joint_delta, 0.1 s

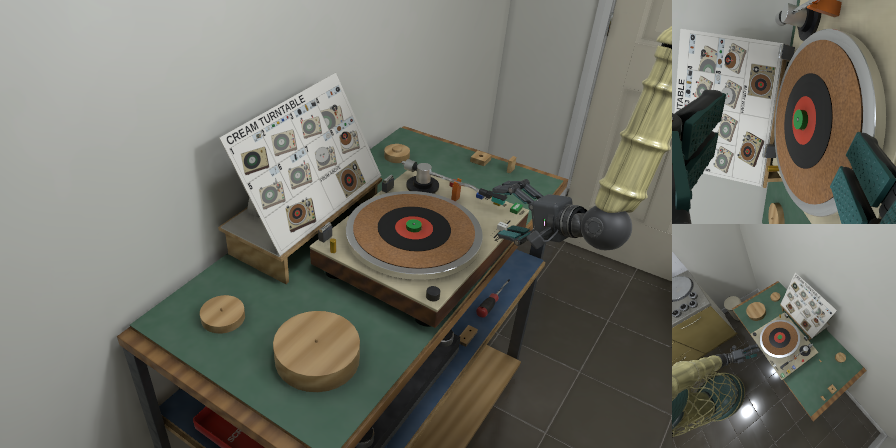R joints 139 8 21 135 34 73 71, 712 -175 250, 90 -27 -35, -32 14 -94, 90. Torso joints 718. Base. Camera 391 928 1042, 45 -66 -60, -83 -56 -1

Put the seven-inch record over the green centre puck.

done
